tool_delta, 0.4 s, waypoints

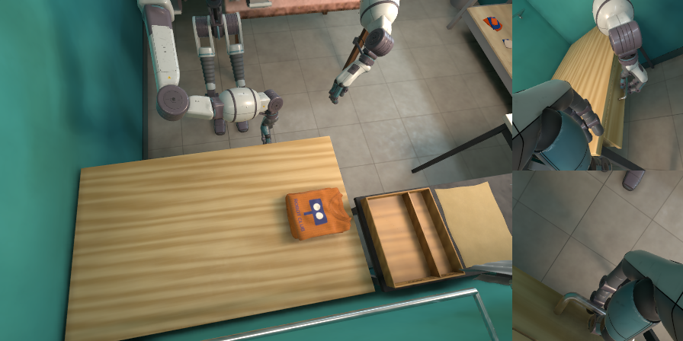R 99 1119 536, 13 53 -84, -9 85 52, 0, tips 22 49 152, 33 69 155, 6 67 153. L 413 891 691, 3 99 -17, 78 8 62, 34, tips 21 -31 153, 30 -85 154, 5 -85 154. Base. Camera 1814, 3 94 33, 100 -3 0

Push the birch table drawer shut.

R499501497500500500535t499481501i497515499m500520501 L500500500500500500501i500500500m500500499 B500500500
